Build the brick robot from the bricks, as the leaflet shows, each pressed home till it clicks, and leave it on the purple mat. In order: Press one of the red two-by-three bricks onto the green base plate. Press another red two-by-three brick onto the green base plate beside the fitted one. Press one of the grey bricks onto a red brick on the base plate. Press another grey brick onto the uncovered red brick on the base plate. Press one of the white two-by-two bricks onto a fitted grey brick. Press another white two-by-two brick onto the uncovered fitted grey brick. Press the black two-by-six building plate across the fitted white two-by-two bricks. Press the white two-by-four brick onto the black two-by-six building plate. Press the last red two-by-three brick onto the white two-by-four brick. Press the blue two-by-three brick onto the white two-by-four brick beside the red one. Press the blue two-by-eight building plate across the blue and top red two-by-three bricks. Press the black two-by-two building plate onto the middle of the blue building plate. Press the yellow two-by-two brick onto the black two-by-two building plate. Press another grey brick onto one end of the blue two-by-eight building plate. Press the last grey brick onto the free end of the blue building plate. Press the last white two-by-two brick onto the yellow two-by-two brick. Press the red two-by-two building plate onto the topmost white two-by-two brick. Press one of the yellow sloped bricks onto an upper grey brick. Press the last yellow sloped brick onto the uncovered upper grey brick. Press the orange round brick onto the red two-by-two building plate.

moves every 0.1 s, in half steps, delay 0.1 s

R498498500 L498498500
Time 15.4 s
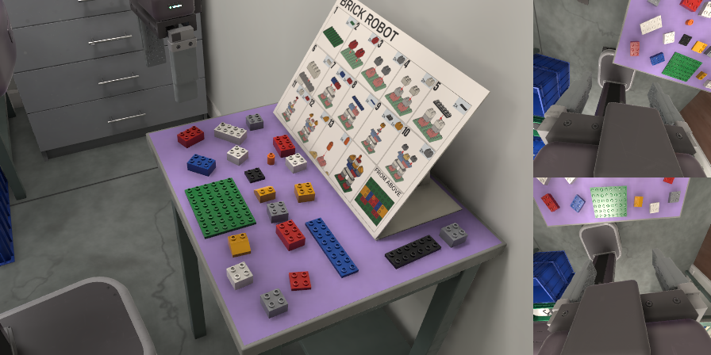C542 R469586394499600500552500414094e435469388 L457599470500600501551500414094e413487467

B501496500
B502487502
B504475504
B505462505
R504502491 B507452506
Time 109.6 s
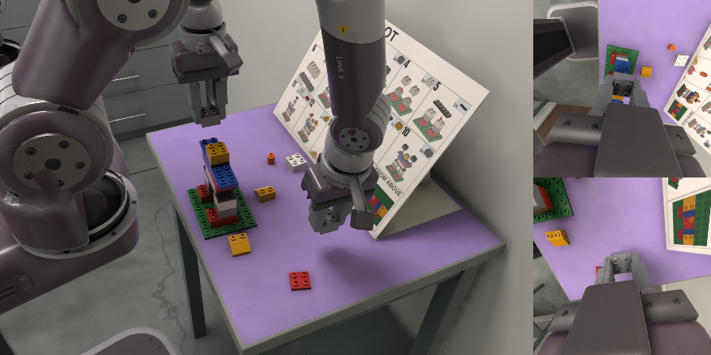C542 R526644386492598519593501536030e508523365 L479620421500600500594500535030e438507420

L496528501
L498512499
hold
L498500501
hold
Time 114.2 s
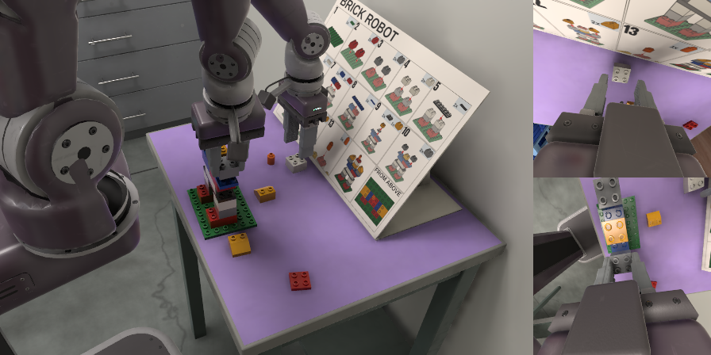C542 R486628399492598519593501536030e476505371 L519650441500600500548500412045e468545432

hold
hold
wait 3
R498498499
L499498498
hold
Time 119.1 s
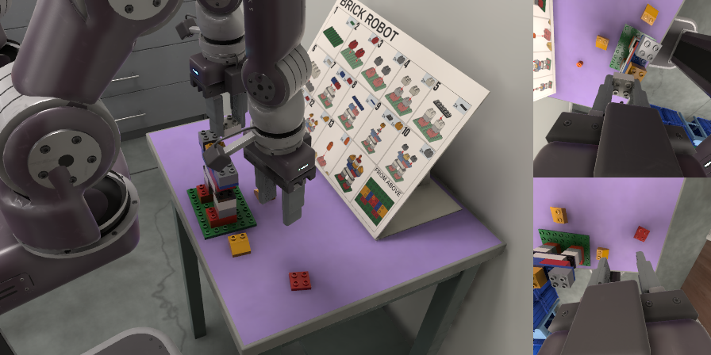C542 R507630378504600504561501421045e493505369 L487618414501600501415501447030e441508416

R533520466496562507500e533524481 L478522483500528500500
R534548464496562507500e544548484 L486528490500516500500
R531574461494564506500 L495514496500506500500
R521580473497544503500 L498504499
R505570489499518502500
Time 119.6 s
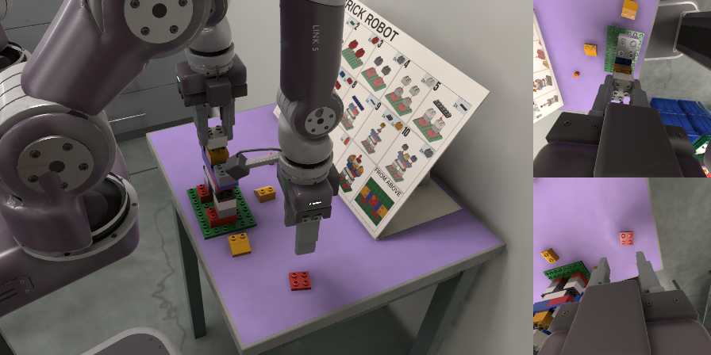C542 R515640371499600500518500402045e505514366 L483621411500600501406500465030e440509414

R496544499
R496520501501500498500
R496504501 L496498501
hold
hold
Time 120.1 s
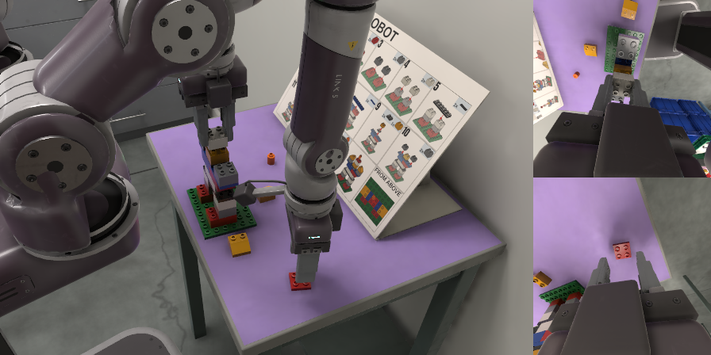C542 R516651369499600500510500401045e513524368 L483622411500600501406500465030e440509414

R498510499 L499504502
R496522499 L499508502
R496534499 L498508499502500501500
R498540499 L498506499
R498532499 L498504499
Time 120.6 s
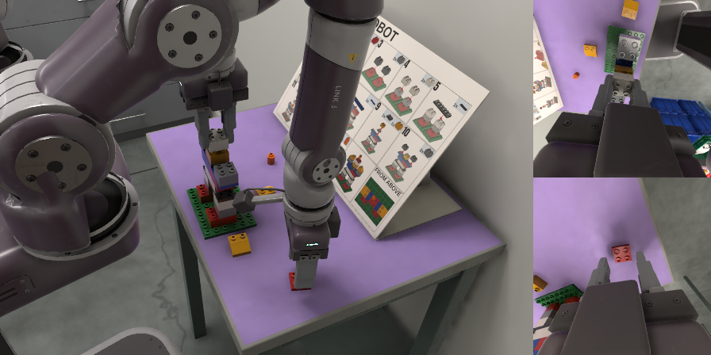C542 R516656369499600500511500401045e515529369 L483623411500600501406500465030e441510414

R498518499 L497502497
R498508501 L497500497
L496500499
L498506499
R498498499501500498460 L498512501
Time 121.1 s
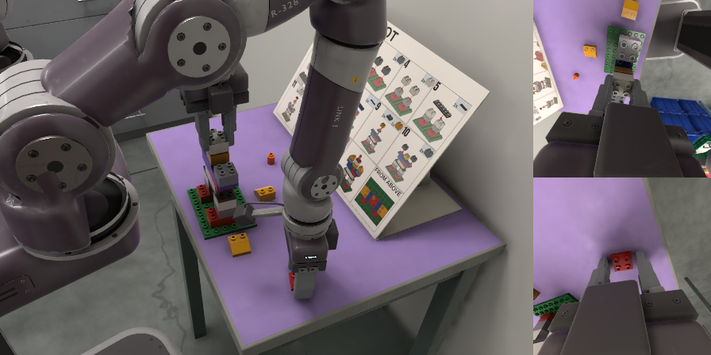C542 R516661369499600500510500401045e518534370 L483624410499600502406500465030e442511414

R498500499500500500460 L495514503
R498500499500500500469 L495514503
L495512503500500500500
hold
L497506503
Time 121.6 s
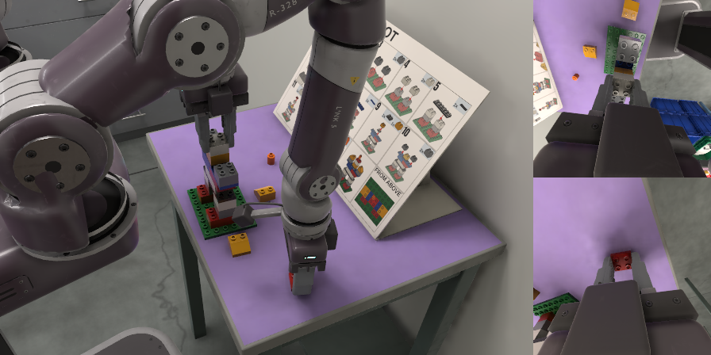C542 R516661369499600500511500401031e518534370 L483625410500600501406500465030e442511414

L495500503
L496498501
hold
L498498501
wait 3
L498498499500500500511
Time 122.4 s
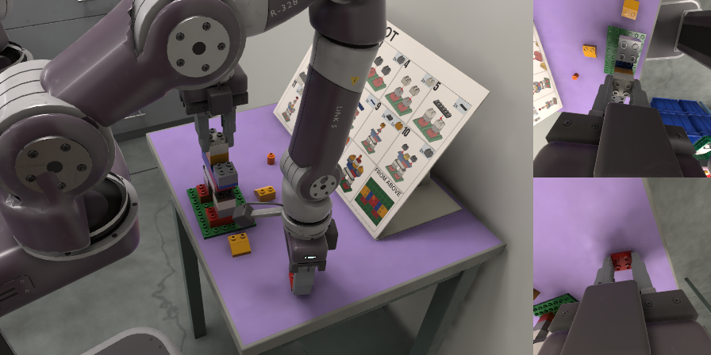C542 R516661369499600500511500401031e518534370 L483625411500600501406500465030e442511414

hold
hold
hold
R498488499 L496490505
R498466499 L494476513
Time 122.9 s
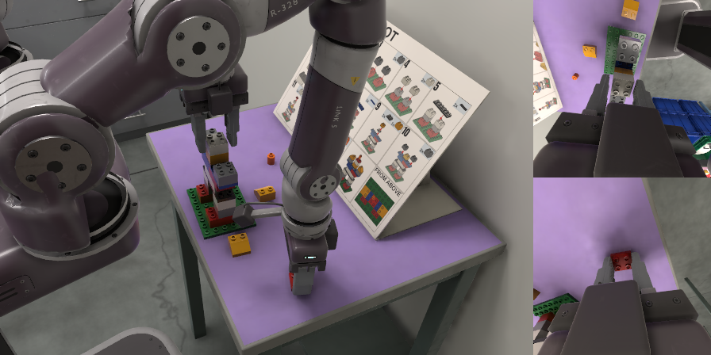C542 R516661369499600500511500401031e518534370 L483624411500600501406500465041e442511414

R498434501 L483474535500498500504
R497408503 L471486568500496500500
R488396513499486502500 L462500591
R475398528499464502500 L462510599500498500500
R461414547499442502500 L466528592501496498500
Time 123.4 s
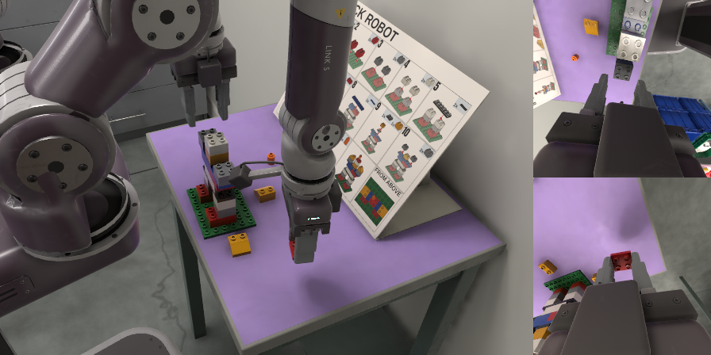C542 R515640371500600500518500402031e507516367 L477621426500600501407500463045e437507421

R445436563499422502500 L470550579
R436454573499408502500 L476574558502498501500
R433460576501404502500 L485590535
R433462576501402502500 L491590516
R434462574501402502500 L494574505
